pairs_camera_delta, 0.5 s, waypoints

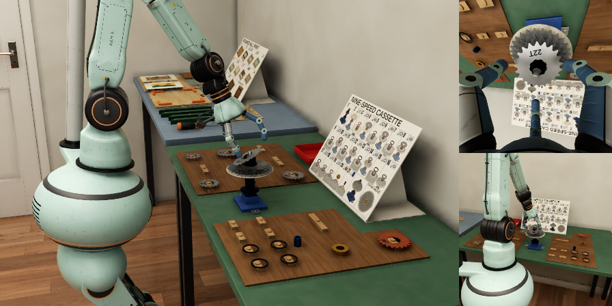R 46 -23 1663, 44 88 21, 36 -38 85, 100, tips 0 -58 147, 50 29 147, -50 29 147. Base. Camera 718, -1 -94 -33

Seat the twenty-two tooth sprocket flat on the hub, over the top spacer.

position x=+0 y=+13 z=+4 rotation rx=+5.6 ry=+6.7 rz=-1.1 grip=+1 thumb thumb_x=+0 thumb_y=+0 thumb_z=+0 index index_x=+0 index_y=+0 index_z=+0 middle middle_x=+0 middle_y=+0 middle_z=+0
